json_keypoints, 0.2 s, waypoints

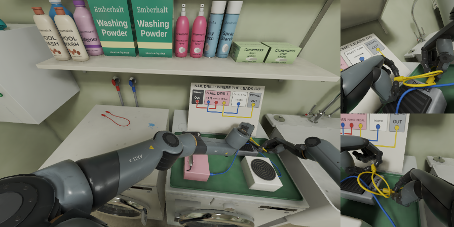R 654 -340 25, -9 53 -84, 99 9 -5, 0, tips 22 41 122, 25 58 123, 6 44 75, -13 41 67. L 692 -239 63, 34 -29 -89, -87 27 -42, 0, tips 15 -34 105, 25 -57 109, 6 -45 63, -14 -43 56. Base. Camera 125 27 628, 72 23 -66, 31 -95 0
{"right": {"points": [664.6, -403.8, 125.7, 643.8, -340.5, 25.3, 663.7, -338.8, 24.3], "thumb": [21.5, 40.8, 122.3], "index": [24.5, 58.1, 122.8], "middle": [5.6, 43.9, 74.8], "ring": [-13.1, 40.5, 66.7]}, "left": {"points": [651.7, -203.9, 170.3, 683.7, -236.5, 58.9, 701.2, -242.0, 67.4], "thumb": [15.4, -34.1, 105.2], "index": [24.8, -56.7, 109.5], "middle": [5.6, -44.8, 63.4], "ring": [-13.5, -42.6, 56.5]}, "base": [0.0, 0.0, 0.000]}

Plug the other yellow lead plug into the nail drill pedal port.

{"right": {"points": [667.6, -395.5, 121.1, 645.1, -331.8, 21.4, 665.0, -329.8, 20.2], "thumb": [23.3, 46.9, 120.5], "index": [23.6, 48.7, 119.3], "middle": [5.6, 43.9, 73.1], "ring": [-13.1, 40.5, 66.0]}, "left": {"points": [651.1, -202.9, 159.2, 685.4, -236.8, 48.8, 702.9, -242.2, 57.8], "thumb": [17.9, -37.9, 104.6], "index": [23.8, -49.4, 105.3], "middle": [5.6, -44.9, 63.4], "ring": [-13.4, -42.3, 56.8]}, "base": [0.0, 0.0, 0.001]}
